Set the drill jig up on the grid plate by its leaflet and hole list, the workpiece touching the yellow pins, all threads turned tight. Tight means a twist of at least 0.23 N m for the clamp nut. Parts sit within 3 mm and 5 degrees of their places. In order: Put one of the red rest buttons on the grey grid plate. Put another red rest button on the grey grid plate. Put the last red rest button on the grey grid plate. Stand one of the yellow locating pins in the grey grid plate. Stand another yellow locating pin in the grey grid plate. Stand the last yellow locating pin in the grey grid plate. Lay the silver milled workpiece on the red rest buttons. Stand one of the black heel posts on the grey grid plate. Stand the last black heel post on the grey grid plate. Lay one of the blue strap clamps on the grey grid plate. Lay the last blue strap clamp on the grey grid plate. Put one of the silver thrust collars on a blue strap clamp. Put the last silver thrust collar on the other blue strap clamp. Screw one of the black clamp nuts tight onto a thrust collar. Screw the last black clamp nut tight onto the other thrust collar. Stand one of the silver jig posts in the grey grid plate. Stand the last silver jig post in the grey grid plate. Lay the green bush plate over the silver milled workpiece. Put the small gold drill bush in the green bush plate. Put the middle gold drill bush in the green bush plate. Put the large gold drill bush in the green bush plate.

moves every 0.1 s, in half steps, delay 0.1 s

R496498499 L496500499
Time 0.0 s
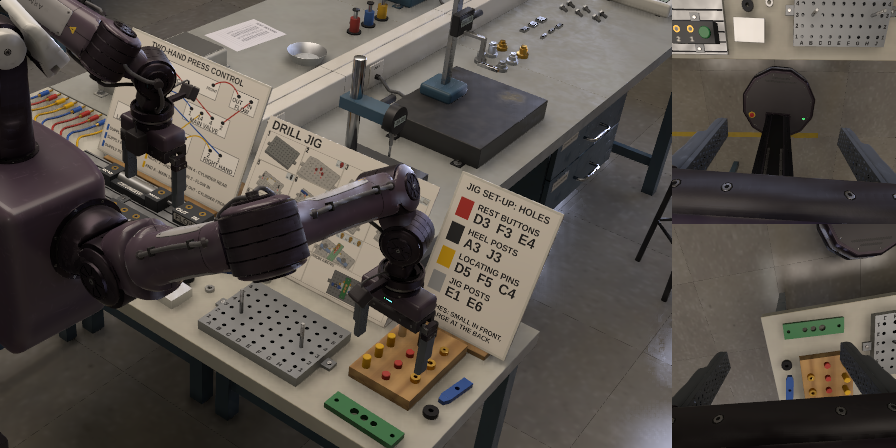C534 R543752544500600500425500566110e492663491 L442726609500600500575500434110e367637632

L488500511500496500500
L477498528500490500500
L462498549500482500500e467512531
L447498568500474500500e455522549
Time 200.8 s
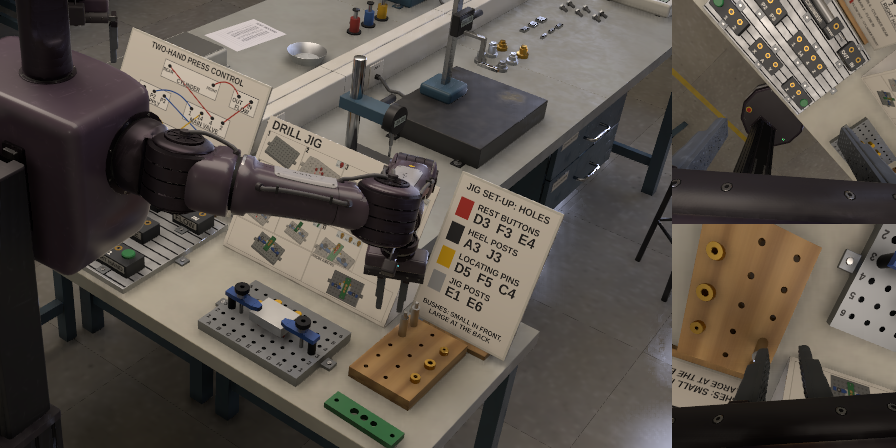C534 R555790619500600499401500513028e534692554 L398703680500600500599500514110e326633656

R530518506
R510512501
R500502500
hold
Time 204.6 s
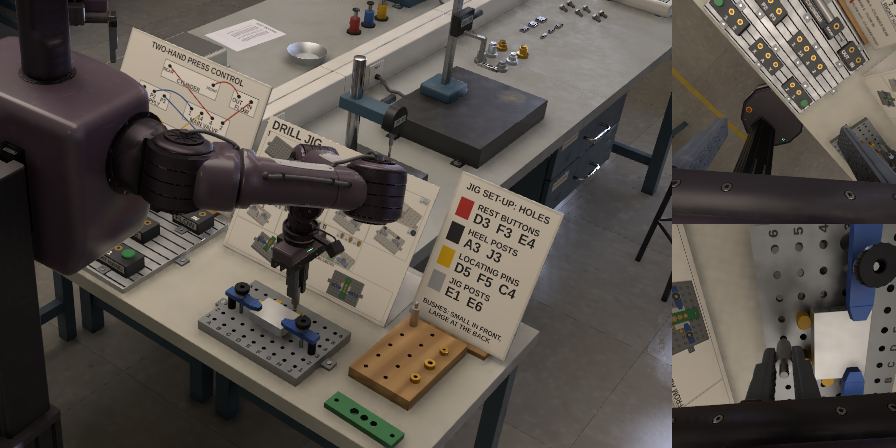C534 R506797633500600500440500420015e531696572 L398703680500600500599500514110e326633656

R497506500
R499508499
R499508499
R499508499
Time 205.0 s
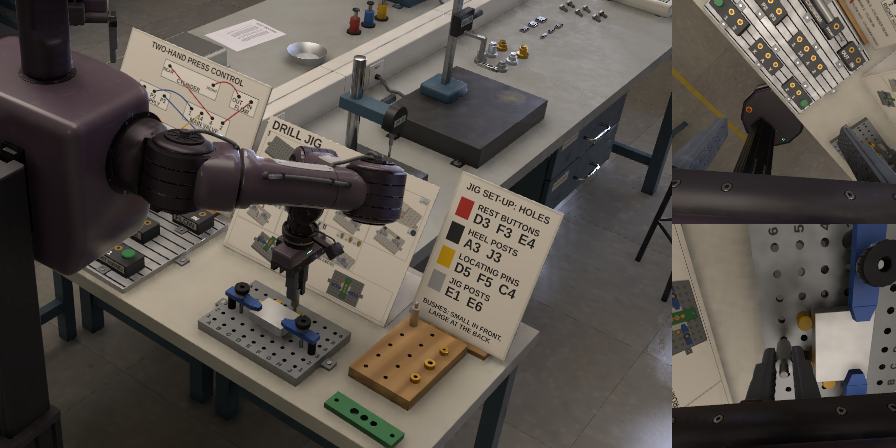C534 R506799633500600500440500420015e531697572 L398703680500600500599500514110e326633656

R499510499
R499516499
R499516499
R499510499
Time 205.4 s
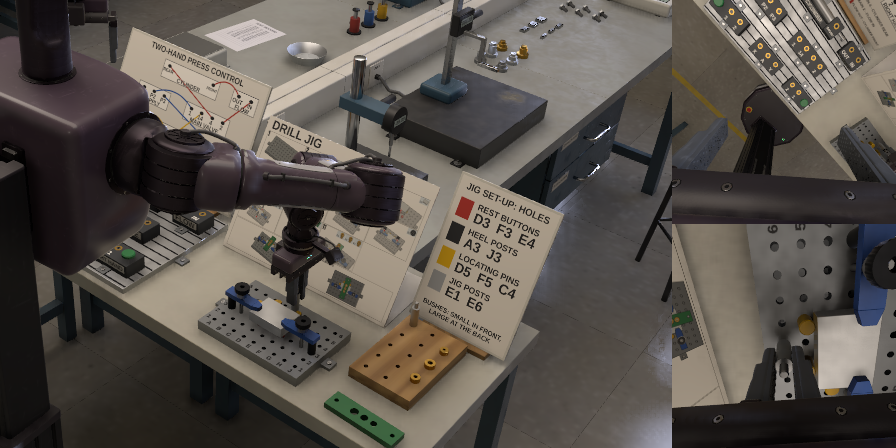C534 R506803633500600499440499420015e531698573 L398703680500600500599500514110e326633656

hold
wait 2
R499502499500500500510
hold
hold
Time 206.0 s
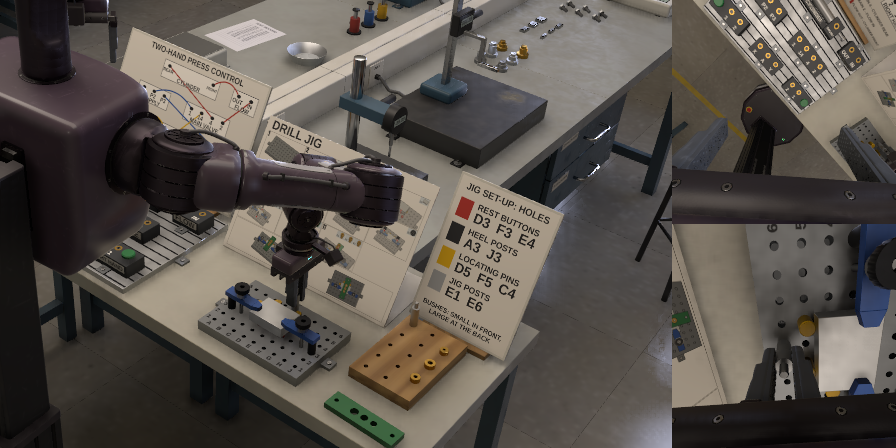C534 R506803633500600499440499420015e530698573 L398703680500600500599500514110e326633656

hold
hold
hold
R499494499
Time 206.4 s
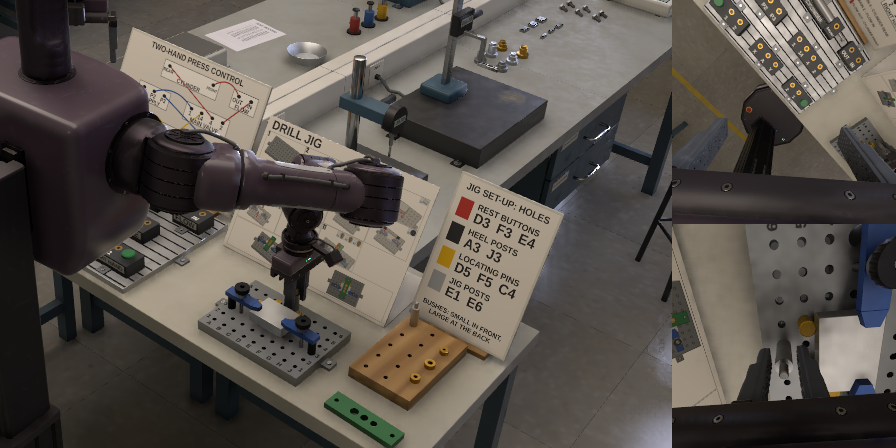C534 R506803633500600499440499420025e530699573 L398704680500600500599500514110e326633656

R499472499
R501450499
R513440495
R530442495500500500503
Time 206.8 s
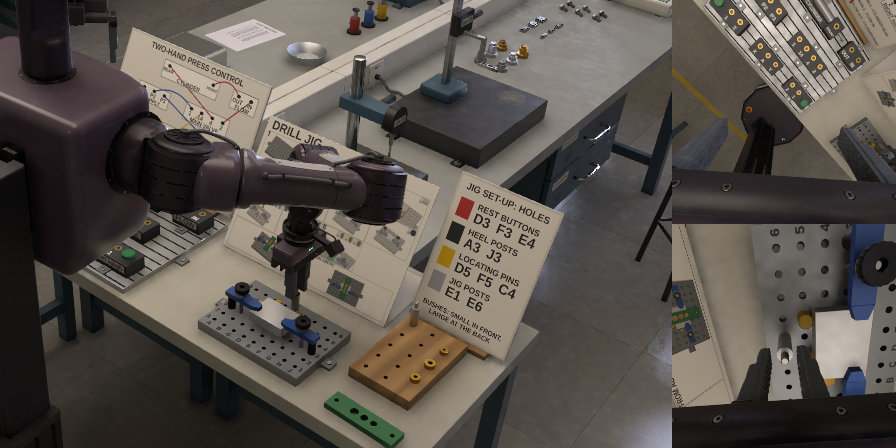C534 R506796633500600500440500420025e531696572 L398703680500600500599500514110e326633656

R559462493
R583484490
R594496490
R597500490e502490489
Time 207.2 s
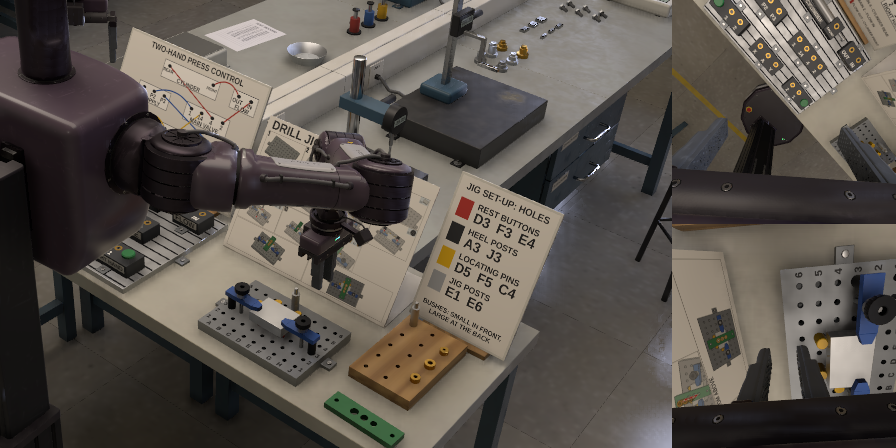C534 R524789632500600500440500420028e533692565 L398703680500600500599500514110e326633656

R596500489e501490496
R594500490e500492500
R593500489
R593498489
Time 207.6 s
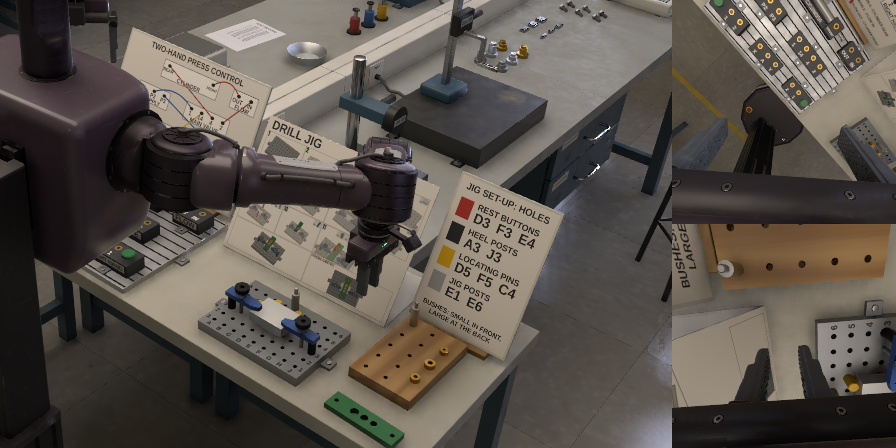C534 R546790630499600500440499420028e534690563 L398703680500600500599500514110e326632656

R592498490
R583502493
R558510494
R530518495
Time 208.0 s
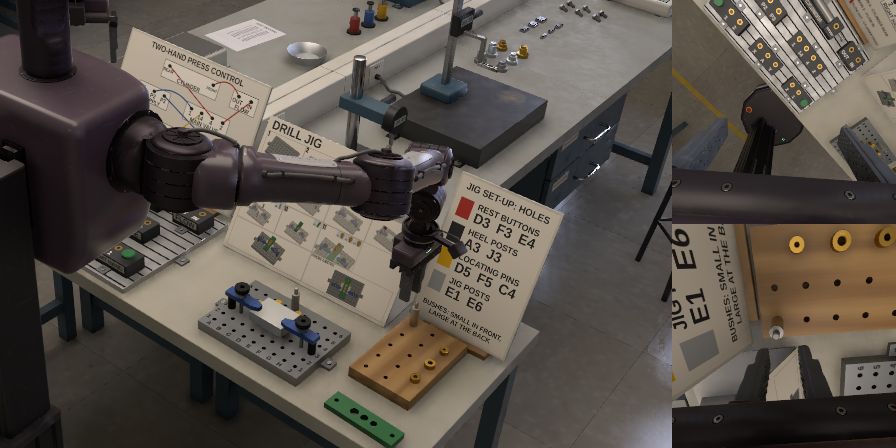C534 R564791628499600500440499420028e533691568 L398703680500600500599500514110e326632656

R510514495
hold
hold
hold
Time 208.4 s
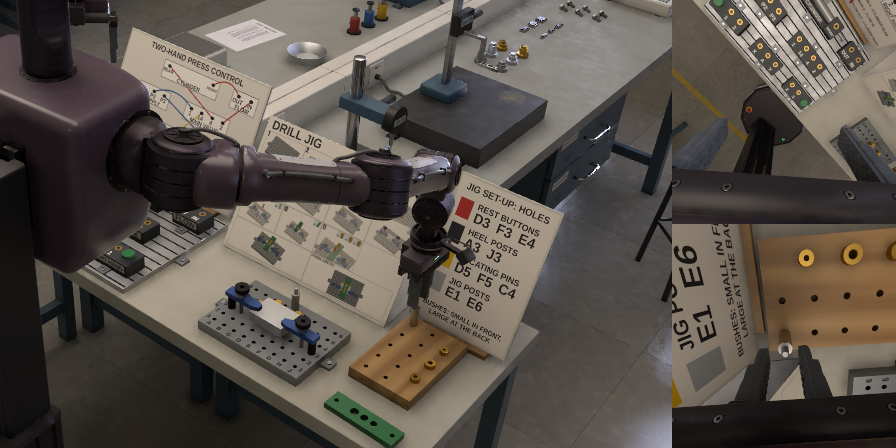C534 R565793628500600500440500420028e533692569 L398703680500600500599500514110e326633656

R496512499
R496530499
R497534497
R497530497
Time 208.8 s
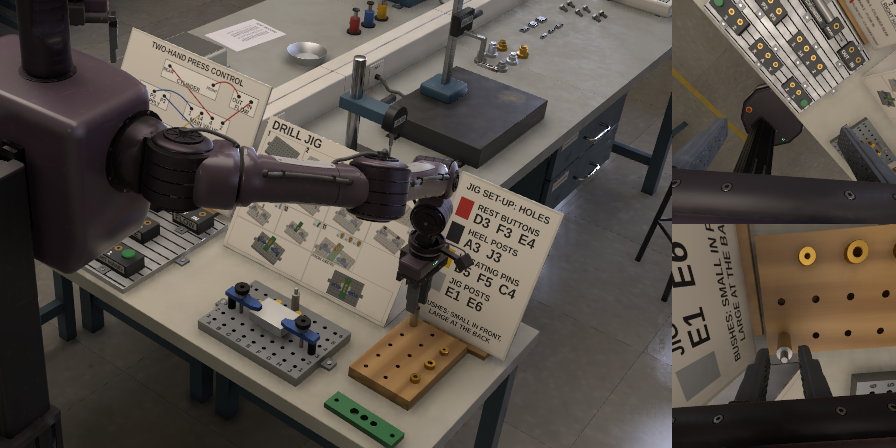C534 R565798627500600499440499420028e532694570 L398703680500600500599500514110e326632656

R497520500
R497510497
R497502497
hold
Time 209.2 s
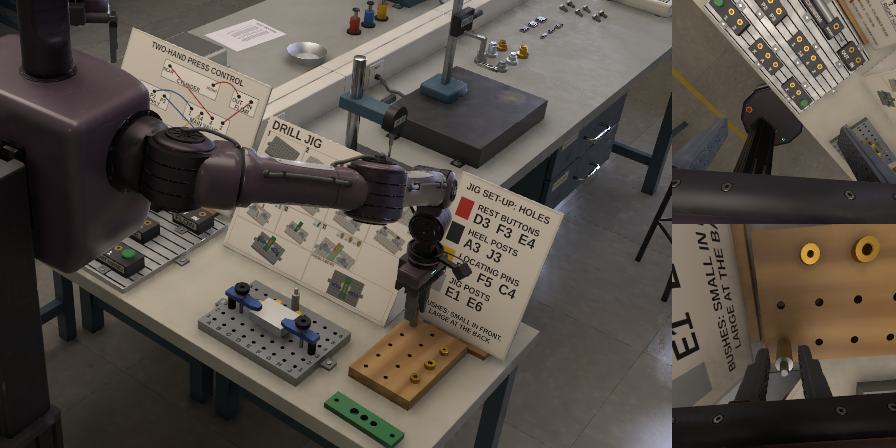C534 R565802628500600500440500420028e531696572 L398703680500600500599500514110e326632656

hold
R499498499500500500480
hold
hold
hold
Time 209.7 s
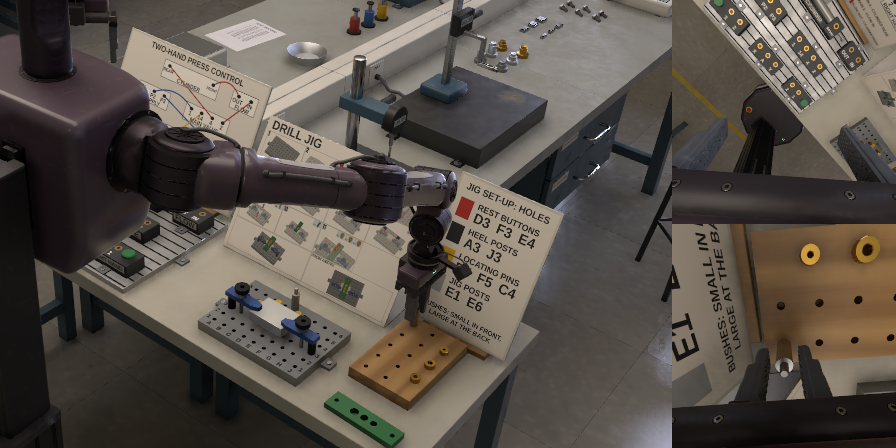C534 R565802628500600500440500420028e531696572 L398703680500600500599500514110e326632656

hold
hold
hold
hold
R497486497
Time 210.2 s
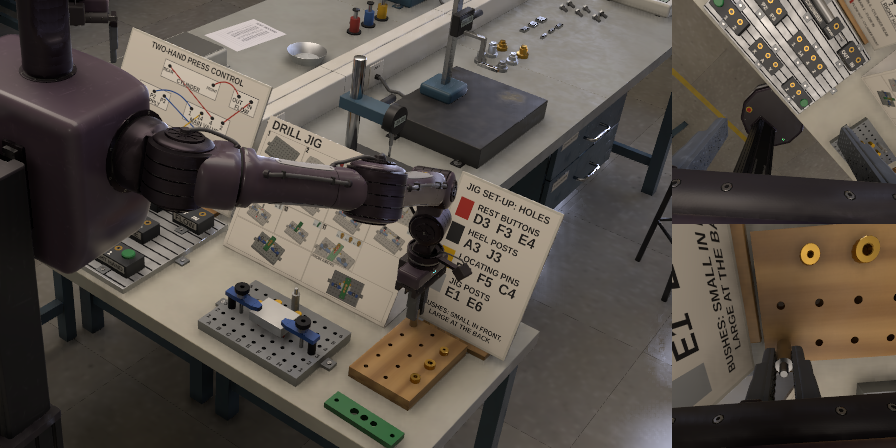C534 R565802628500600500440500420015e531696572 L398703680500600500599500514110e326632656

R497468497
R489446498
R473432494
R447434486e511466459
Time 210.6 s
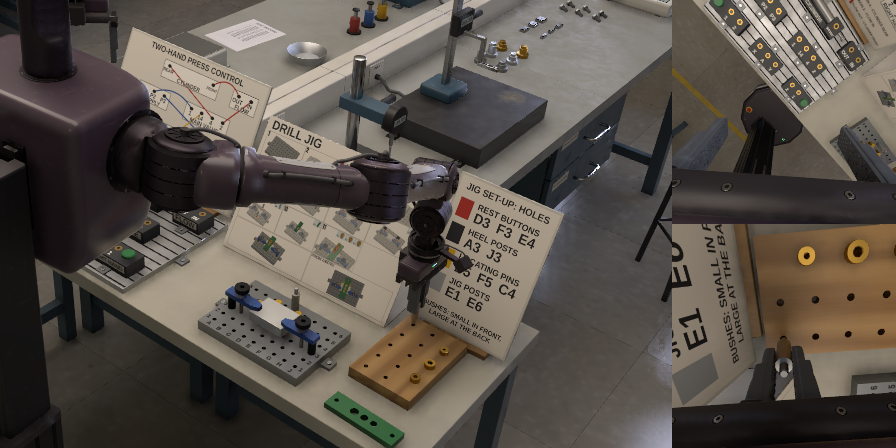C534 R563793627500600500440500420015e533691566 L398703680500600500599500514110e326632656

R417450477e508472447
R400468472
R393478474
R392486472
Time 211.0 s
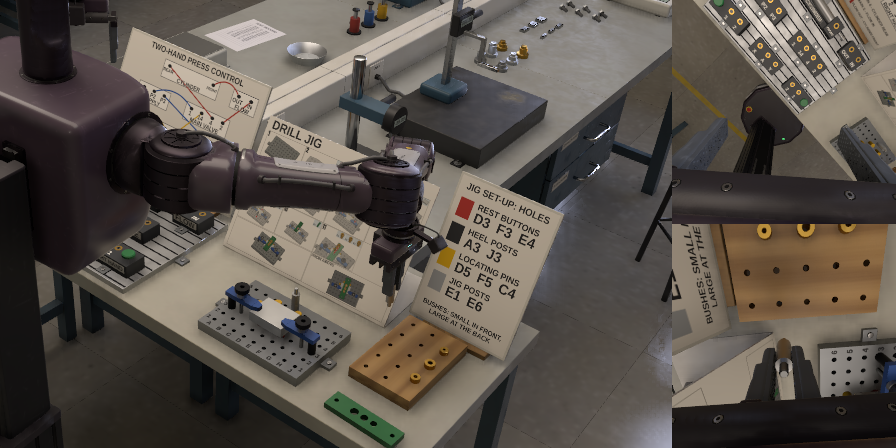C534 R545784623500600500440500420015e535687554 L398703680500600500599500514110e326633656

R393488474
R392488472
R392486472
R393484474
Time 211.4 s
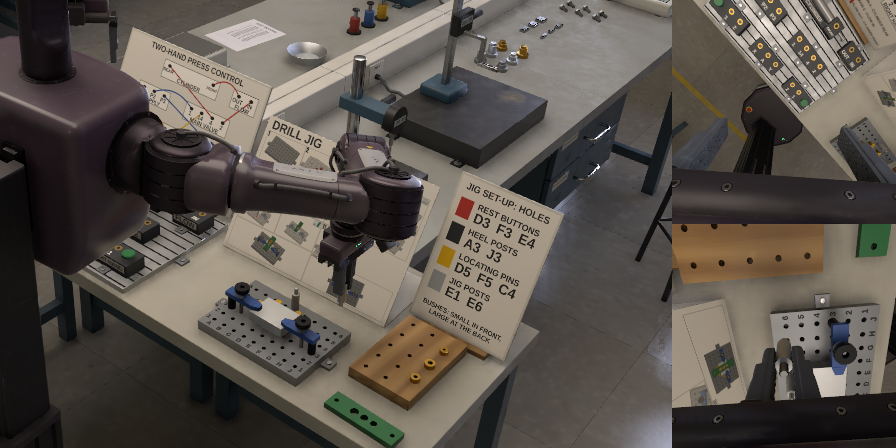C534 R521781617500600500440500420015e534687549 L398703680500600500599500514110e326633656

R393486471e500498514
R394496472e501502525
R397510475e500512538
R414538477e499512548
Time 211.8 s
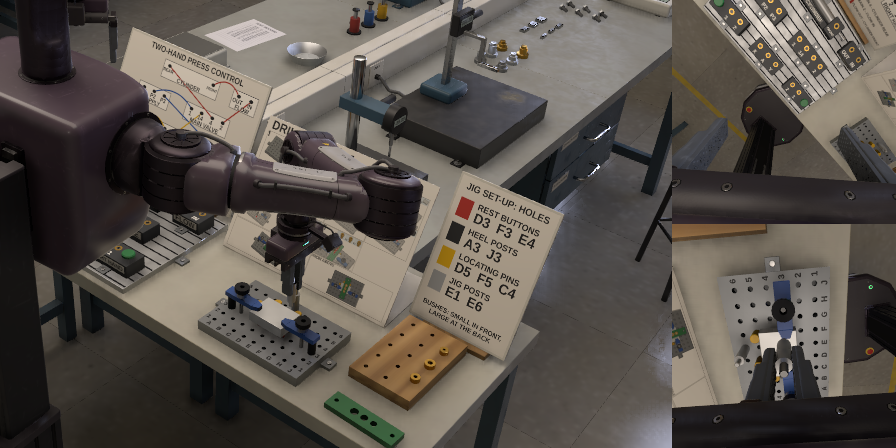C534 R498779611500600500440500420015e534689553 L398703680500600500599500514110e327633656

R446570485e496520545
R473578491e494528533
R491562495e495532511
R500536497e494524503
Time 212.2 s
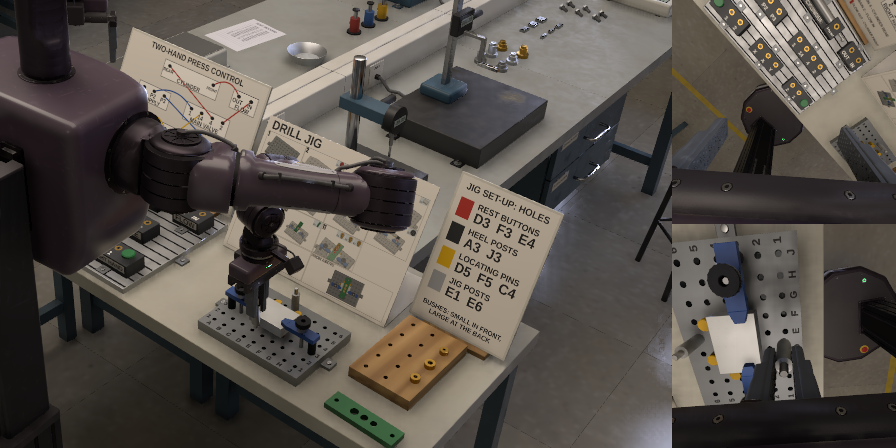C534 R487794608500600499440499420015e533694560 L398704680500600500599500514110e327633656

R500514497e497512500
hold
hold
R499498499
